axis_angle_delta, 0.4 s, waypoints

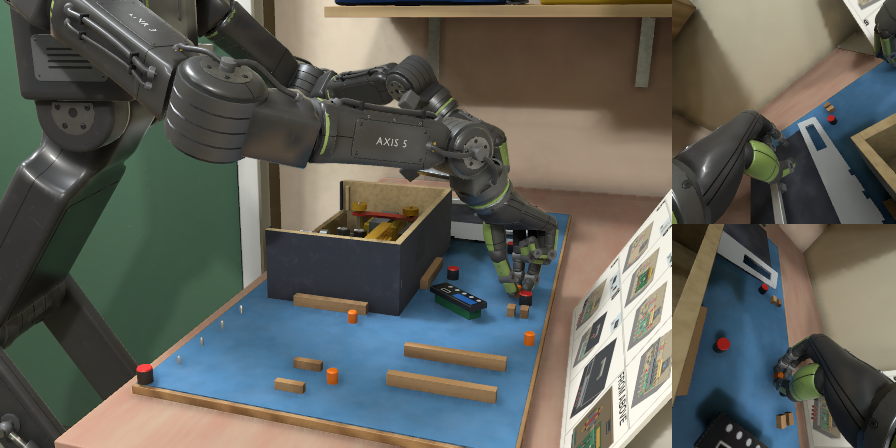R 618 -143 29, 13 -11 -99, 66 75 1, 3, tips 15 38 124, 24 57 126, 7 55 126, -10 40 61, -21 39 56. L 584 139 88, 18 -3 -98, -97 17 -18, 8, tips 15 -31 124, 16 -64 125, 6 -44 74, -10 -40 66, -21 -39 60. Base. Camera 532 -1081 390, -16 94 -29, 99 16 -1

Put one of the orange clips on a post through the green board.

right position: -0.4 0.0 2.2; rotation: -0.13 0.25 -0.96 1.0; gripper: 0.0; thumb: 0.1 0.5 -0.1; index: -0.1 -0.5 -0.2; middle: 0.0 -0.3 -0.1; ring: 0.0 0.1 -0.1; little: 0.0 0.1 -0.2
left position: 0.0 0.0 0.0; gripper: 0.8; thumb: 0.0 0.0 0.0; index: 0.0 0.1 0.0; middle: 0.0 0.0 0.0; ring: 0.0 0.0 0.0; little: 0.0 0.0 0.0
base: 0.0 0.0 0.0
